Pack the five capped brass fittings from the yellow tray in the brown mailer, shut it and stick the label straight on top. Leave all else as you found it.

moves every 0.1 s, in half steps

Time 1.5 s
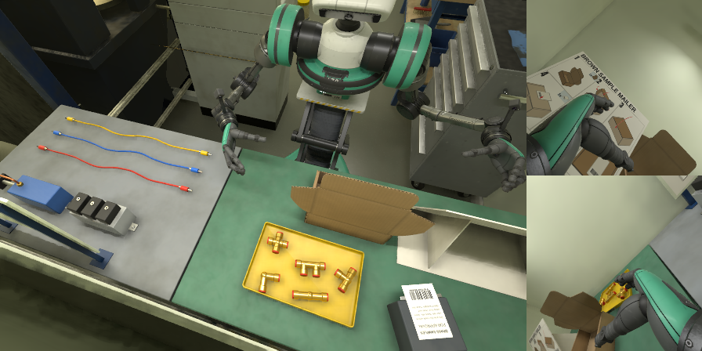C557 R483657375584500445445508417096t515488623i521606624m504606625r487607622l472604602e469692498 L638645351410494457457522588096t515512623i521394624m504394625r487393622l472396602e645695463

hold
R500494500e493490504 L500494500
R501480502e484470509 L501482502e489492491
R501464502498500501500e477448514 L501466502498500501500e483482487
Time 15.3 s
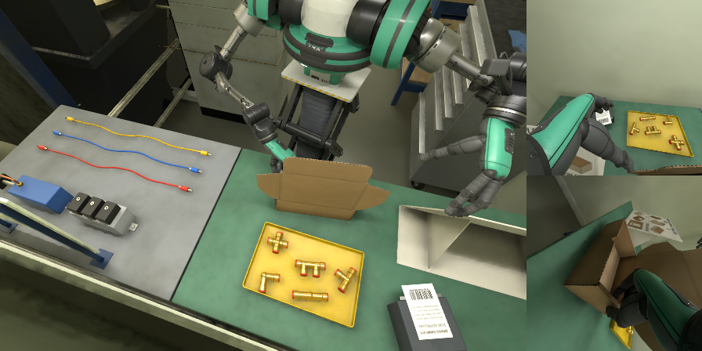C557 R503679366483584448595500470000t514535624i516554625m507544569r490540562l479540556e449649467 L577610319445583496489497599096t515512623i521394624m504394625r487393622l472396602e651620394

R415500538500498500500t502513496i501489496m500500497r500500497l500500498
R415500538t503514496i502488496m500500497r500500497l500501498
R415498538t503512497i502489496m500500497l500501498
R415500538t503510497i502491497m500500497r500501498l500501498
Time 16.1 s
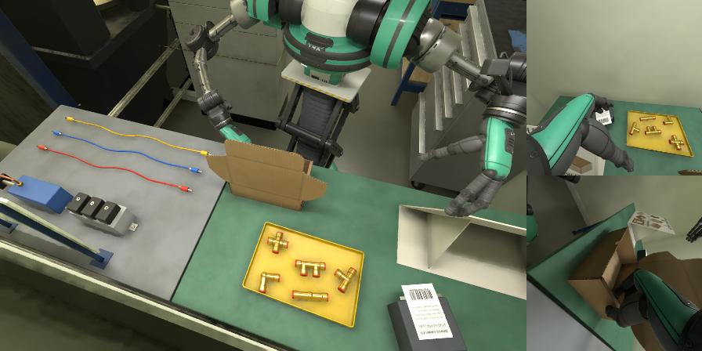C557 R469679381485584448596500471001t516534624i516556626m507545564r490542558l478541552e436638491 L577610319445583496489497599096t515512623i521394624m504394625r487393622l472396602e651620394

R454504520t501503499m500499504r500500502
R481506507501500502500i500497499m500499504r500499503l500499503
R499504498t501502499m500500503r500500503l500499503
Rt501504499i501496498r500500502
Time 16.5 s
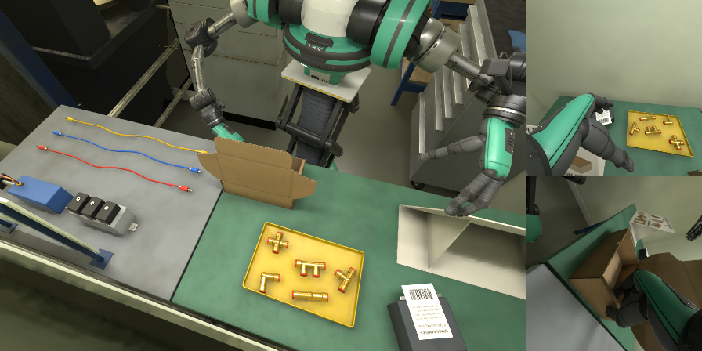C557 R465680383484584448596500471001t515534624i516555626m507544569r490541561l478540556e435637494 L577610319445583496489497599096t515512623i521394624m504394625r487393622l472396602e651620394

Rt501506499i501494498l501500500
Rt501509498i501492498m500500498r500500498l500501498
Rt502513496i502489496m500500497
Ri502488496r500500497l500501498 Li499500500m500507500r500502500
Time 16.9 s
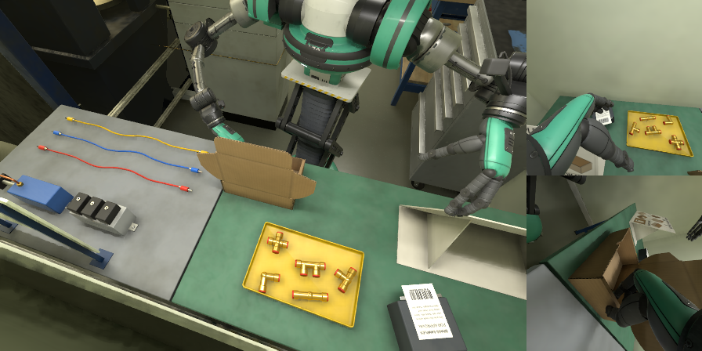C557 R465680383484584448596500471000t515535624i516555625m507544567r490541560l478541554e435637494 L577610319445584496489497599096t515512623i521394624m504394625r487393622l472396602e651620394

Rt502513496m500500497r500501497l500501498 Li497500500m500533494r500520501l501508504
Rm500500497l500501498 Li495500500m501555473r501551487l503537506
Rr500501498l500501498 Li495500500m502550457r502562457l507561486
Lm502527461r502541448l506553460
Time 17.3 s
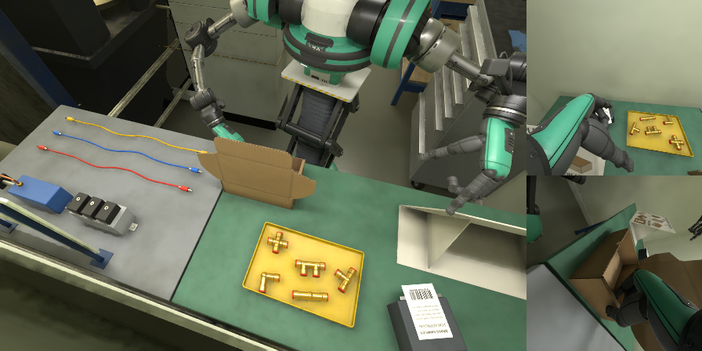C557 R465680383484584448596500471000t515535624i516555626m507544564r490542557l478542552e435637494 L577610319445583496489497599073t515512623i516395624m505453591r489455594l476449600e651620394

Rm500501499r500501499 Lr502515463l505526456
Lm500503492r501501487
Lm500501495
Lm500500496r500500498
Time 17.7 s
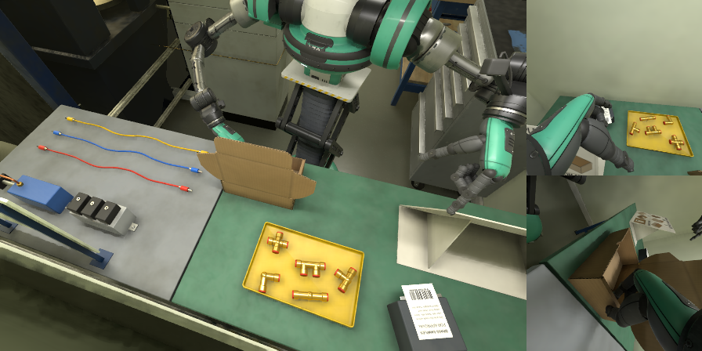C557 R465680383484584448596500471000t515535624i516554626m507545563r490543556l478542551e435637494 L577610319445583496489497599072t515512623i515395624m506457576r490460570l479462563e651620394

Rt501508498i501493498 L496504500497504499500t500496501i500510502r500499496l500499496
R500502500t500501500i500499500 L487518505488516500500t500490502i500516502
R501494502t500499500i500501500 L477530509482528497500t500489501i500516501
R500474504t500499500i500501500 L474534511477534497500t500487500i500511500
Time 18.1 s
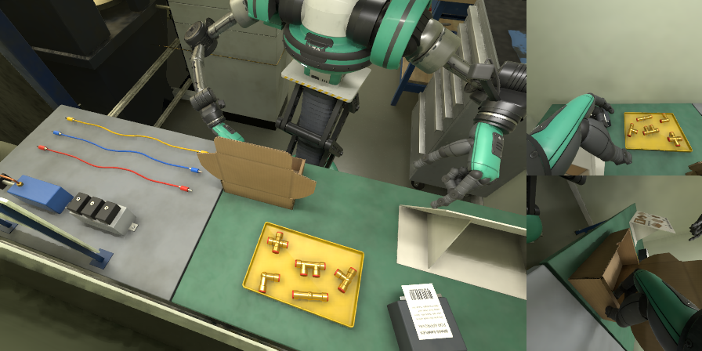C557 R465679383484584448596501471002t515533625i516556626m507545563r490543556l478542551e434637494 L574614321446584496502506600053t515502625i515411626m506456574r490459566l479461560e650624396

R501454506t500498500i500502500 L473534509477534497500t500490500i500504500
R502442508t500498500i500502500 L474534511478534499500t500489500i500505500
R500450507498506497500t500493500i499510499m500499503r500499502l500499502 L474534511478532499500t500495500i500504500
R485468502493518492500t500488500i499514500m500498504r500497504l500499503 L472536512478532499500t500497500
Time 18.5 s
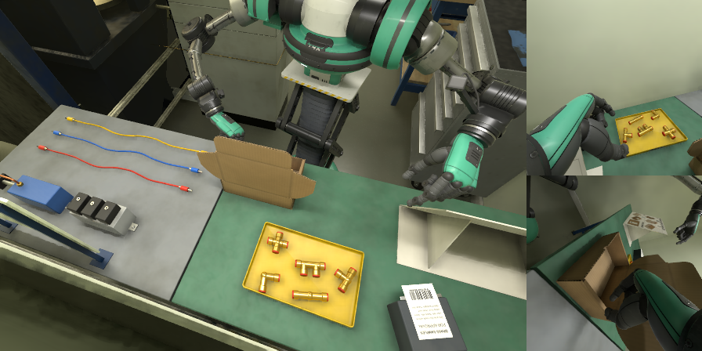C557 R465669384484584448595499469009t515529625i516562626m507544565r490542557l478541552e433633495 L568621322446584495525521594039t515491625i515417626m506456574r490459566l479461560e649631400

R472484496488530488500t500487500i499515500m500497505r500498506l501498505 L471536510477532500500t500501500
R468492493486534485500t500493500m499500506r500500504l501499503 L470534508476532498500t500491499i501509499m500500498r500500499l500500499e498518517
R465492492486534485500m499500506r500500503l500500502 L470534508477532497500t500498500i500501500m501500500r500501500l500501500
R466492494486534485500m500501505r500500502l500500502 L468536509477532497500t500499500i500498500m500500501
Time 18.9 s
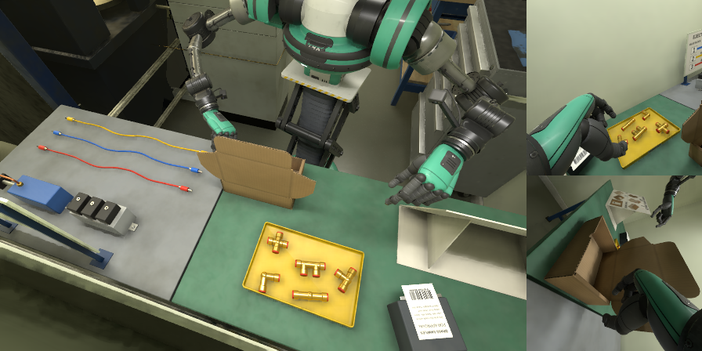C557 R458667383480581445584486448024t515519625i515574626m506543572r490541563l478540556e433632501 L562629324447585494546535582033t515487624i515421625m507456574r490460566l479461559e649635403

R466492494486536485500m500500502r500500502 L468536509477532500500m500500501r500500501
R466492497486536485500m500501501r500500502l500500502 L467536507476532498500
R464490498486536485500r500500502 L465534507477532497500l500499500
R463492501489536485500m500500501l500500501 L464534505477532497500
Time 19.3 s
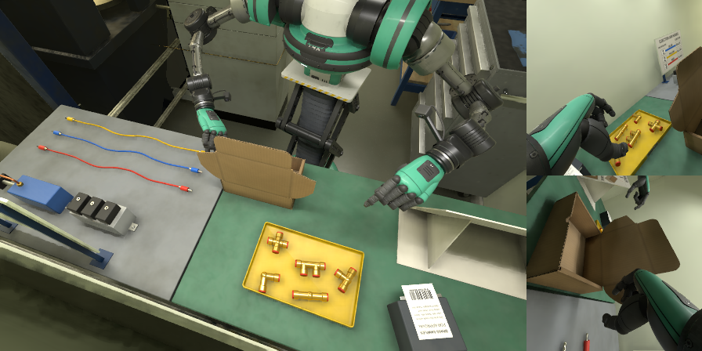C557 R451665382475578443566472431025t515519625i515574626m506544574r490541565l478540558e434632507 L555636326447585492564545562036t515488625i515418625m506456574r490460566l479461560e647637403

R463492503491536484500m500500501l501499501 L462534506477532497500
R461490509493536483500l501499501 L461534504475532496500
R461490513493536481500 L458534504475532496500
R462490518493536481500 L457534502476532495500
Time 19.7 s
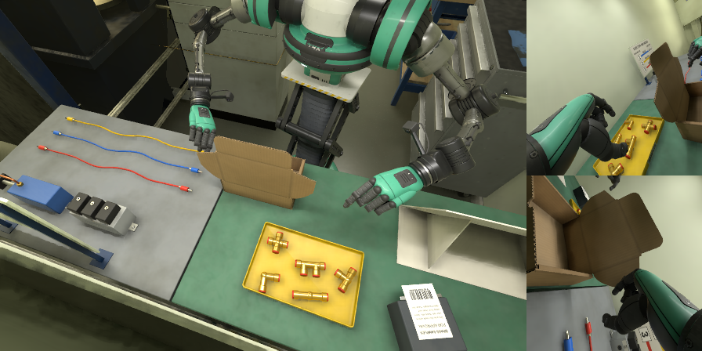C557 R443663384471579447543461419025t515519625i515574626m506543574r490541566l479539559e436634512 L546643326448585490577552538036t515488624i515418625m506456574r490460566l478461560e644639399

R462490522495536480500 L456534500475530494500
R461490525497534479500 L453532499475530494500
R463488528497534479500 L452532498475530494500
R464488533499534478500 L454532497475532494500
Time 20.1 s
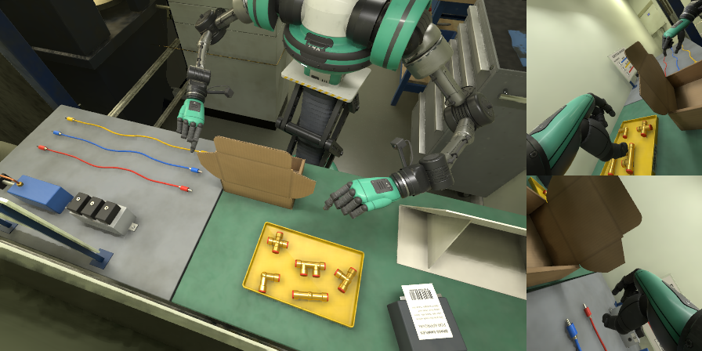C557 R435661389471582452516454413025t515519625i515574626m506543574r490541566l479539559e441638517 L537650325450585486585552511036t515488624i515418625m506456574r490460566l478461560e639640392

R466488536498532476500e529522527 L456532496475532494500
R467488538497532474500e529520527 L456532496477530493500
R468488540497532474500e529518527 L458530495476530491500
R466488541497530474500e528514525 L460530495476530491500
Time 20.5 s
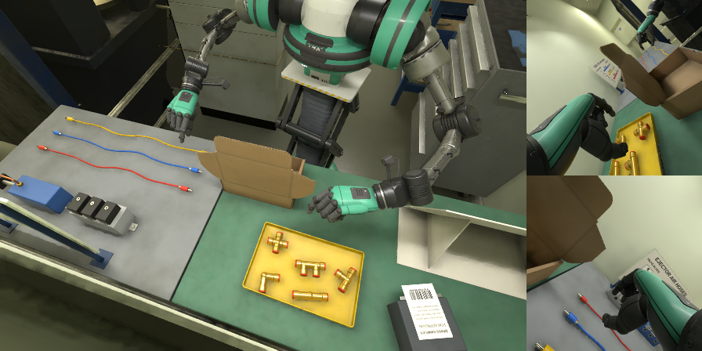C557 R428659397476586455488452413025t515519625i515574626m506543574r490541566l479539559e447641523 L528656324452586483587546484036t515488624i515418625m506456574r490460566l478461560e630643386

R467488542494530474500e530514524 L460530495475530494500
R469486541494530474500e529516522 L460532495475530494500
R470486543496530473500e529516518 L462534494476530491500
R470486543496528473500 L464532493476530491500
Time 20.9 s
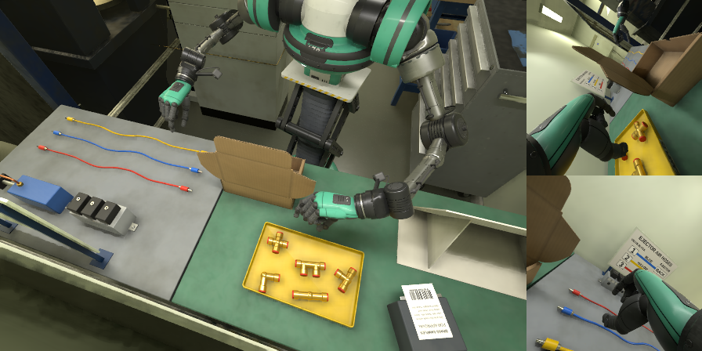C557 R422656406484588456461454421025t515519625i515574626m506543574r490541566l479539559e453644528 L521663323453585478584536458036t515488624i515418625m506456574r490460566l478461560e620645380

R470486543496528473500 L465532495476532491500
R469486541496528473500 L465534495476532491500
R470486543495528471500 L466534494476530491500
R468486544493528472500 L467536496476530491500
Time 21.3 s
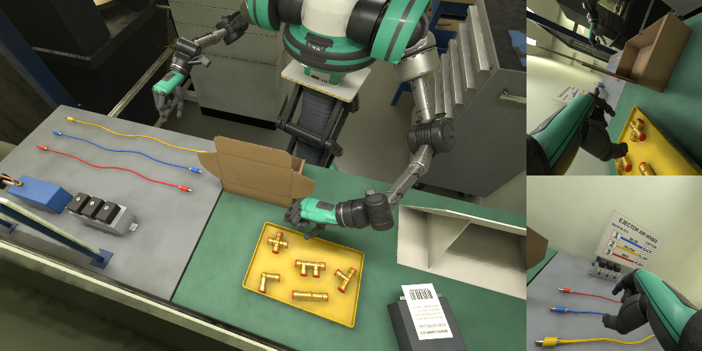C557 R416654415494589454437461432025t515519625i515574626m506543574r490541566l479539559e458647530 L513670321453584475574522436036t515488624i515418625m506456574r490460566l478461560e609645375

R470486543493528472500 L470536497479532491500
R470484543495528471500 L472538496479532491500
R470486543496526470500 L474540495477530493500
R470484543496526470500 L479544496477530493500
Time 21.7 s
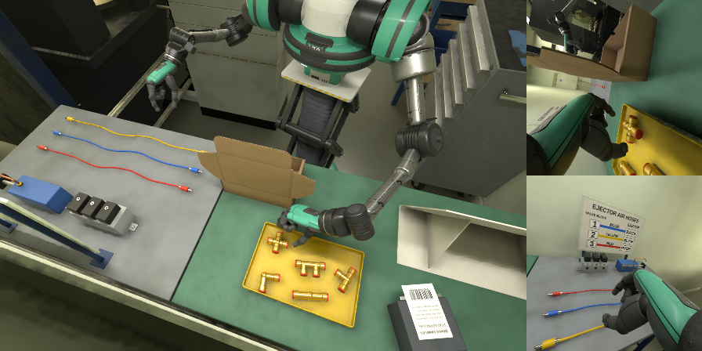C557 R410651424503587451419474448025t515519625i515574626m506543574r490541566l479539559e462650531 L508678320452583472558506419036t515488624i515418625m506456574r490460566l478461560e600644372

R470484543496526470500 L487538498483524494500
R470484543496526470500 L495522499491514496500
R470486543496526470500
R471486542496526470500
